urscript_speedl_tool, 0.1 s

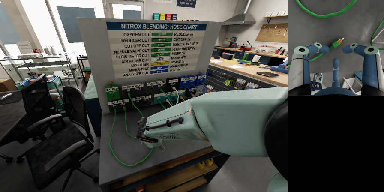R 60 517 366, 18 88 45, 96 -25 10, 36, tips 0 -26 133, 23 13 133, -23 13 132. Base. Head -17 32. Camera 562, 0 53 85, 100 0 0

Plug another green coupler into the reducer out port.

speedl(in_tool([-0.001, -0.012, 0.037, 0.00, 0.00, 0.00]), a=5)
rq_move(190)
set_thumb([0.000, 0.000, 0.000])
set_index([0.000, 0.000, 0.000])
set_middle([0.000, 0.000, 0.000])
set_base([0.000, 0.000, 0.00])
set_head([0.00, 0.00])
